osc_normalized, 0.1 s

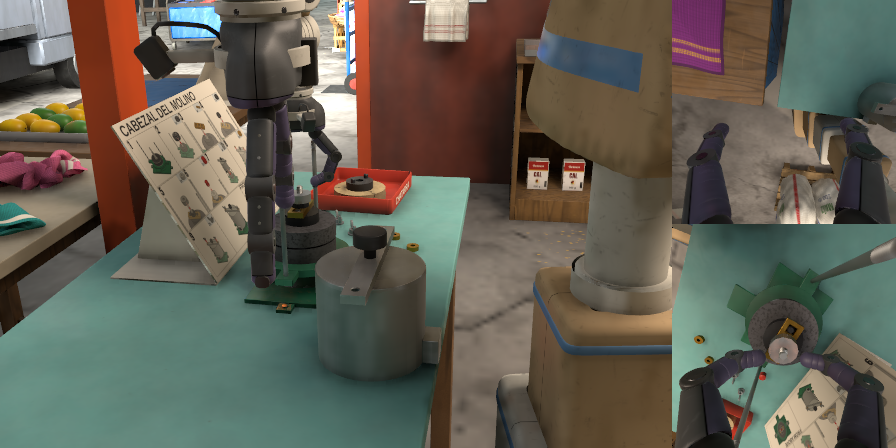R 428 -264 158, 0 0 -100, 95 30 0, 35, tips 0 -27 130, 0 24 130. L 392 339 329, 0 0 -100, 0 -100 0, 126, tips 0 75 146, 0 -74 147. Base. Camera 327 846 522, 4 -93 -36, -100 -3 -3

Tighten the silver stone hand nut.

[-0.037, -0.035, 0.062, 0.003, -0.004, 0.162, 0.34, 0.000, 0.007, 0.001, 0.000, 0.000, 0.000, 0.000, 0.000, 0.000, 0.000, 0.000, 0.000, -1.00, 0.000, 0.000, 0.000, 0.000, 0.000, 0.000, 0.000, 0.000, 0.000]
